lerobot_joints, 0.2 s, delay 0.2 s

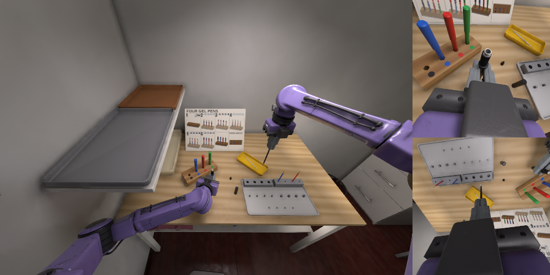R joints 119 40 66 81 -33 -109 -117, 570 -237 1089, 0 -1 -100, -15 99 -1, 0. L joints 35 27 111 108 -32 75 -135, 545 3 871, 84 -21 -50, -24 -97 0, 11. Torso joints 767. Base. Camera 134 6 1492, 76 5 -65, 7 -100 0
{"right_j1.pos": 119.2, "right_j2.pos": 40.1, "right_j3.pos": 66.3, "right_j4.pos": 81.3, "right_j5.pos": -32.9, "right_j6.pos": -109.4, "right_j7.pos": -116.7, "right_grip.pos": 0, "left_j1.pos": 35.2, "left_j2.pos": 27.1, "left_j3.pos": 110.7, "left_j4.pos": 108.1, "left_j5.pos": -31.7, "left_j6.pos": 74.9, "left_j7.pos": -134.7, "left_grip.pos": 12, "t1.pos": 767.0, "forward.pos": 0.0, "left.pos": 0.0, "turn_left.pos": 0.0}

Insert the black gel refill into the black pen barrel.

{"right_j1.pos": 118.3, "right_j2.pos": 24.3, "right_j3.pos": 68.2, "right_j4.pos": 79.4, "right_j5.pos": -30.2, "right_j6.pos": -104.8, "right_j7.pos": -106.3, "right_grip.pos": 0, "left_j1.pos": 35.1, "left_j2.pos": 27.1, "left_j3.pos": 110.7, "left_j4.pos": 108.0, "left_j5.pos": -31.7, "left_j6.pos": 74.7, "left_j7.pos": -134.6, "left_grip.pos": 0, "t1.pos": 767.9, "forward.pos": 0.1, "left.pos": 0.0, "turn_left.pos": 0.0}
